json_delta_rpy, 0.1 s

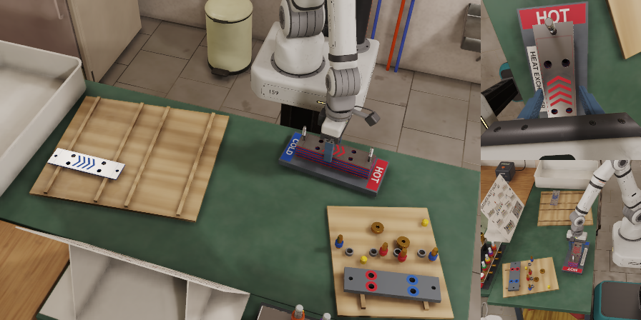R 388 179 67, 0 0 -100, 99 -12 0, 63. Base. Camera 1456 284 1156, -64 -22 -74, -32 95 0

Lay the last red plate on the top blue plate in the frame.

{"arm": {"grip": 0.63}}
